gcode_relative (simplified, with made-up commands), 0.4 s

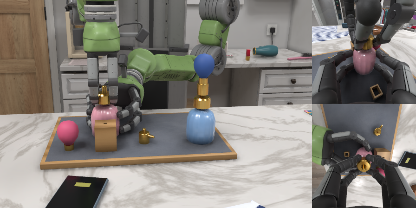R 559 2 98, -1 0 -100, 96 28 -1, 9, tips 19 -13 146, 18 12 146, -18 10 145, -18 -10 145. L 550 4 45, 96 -10 -25, -10 -99 0, 49, tips 18 33 146, 18 -32 146, -18 -32 146, -18 33 146. Base. Camera 1190 195 297, -94 -13 -31, -14 99 1

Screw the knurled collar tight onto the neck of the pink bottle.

T1 G91 G1 X-0.4 Y0.9 Z-0.2 A-0.1 B0.0 C-18.3 S20.0
T1 M100 (thumb) -0.6 -16.6 5.0
T1 M100 (index) 0.0 24.1 7.9
T1 M100 (middle) 0.0 23.0 6.9
T1 M100 (ring) 0.0 -23.3 7.2
T2 G91 G1 X0.0 Y0.0 Z0.0 A0.0 B0.0 C0.0 S34.9
T2 M100 (index) 0.0 0.9 -1.0
T2 M100 (middle) 0.0 0.0 -1.0
